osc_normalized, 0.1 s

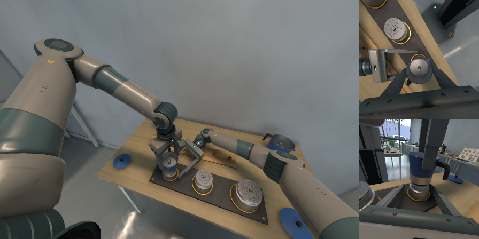R 446 140 48, -75 57 -34, 60 80 0, 98. L 426 153 145, 0 0 -100, -89 46 0, 83. Base. Camera 139 24 641, 75 21 -63, 26 -96 0

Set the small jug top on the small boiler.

[-0.010, 0.008, -0.006, 0.000, 0.000, 0.000, -0.54, 0.001, -0.001, -0.017, 0.000, 0.000, 0.000, -0.15, 0.000, 0.000, 0.000]
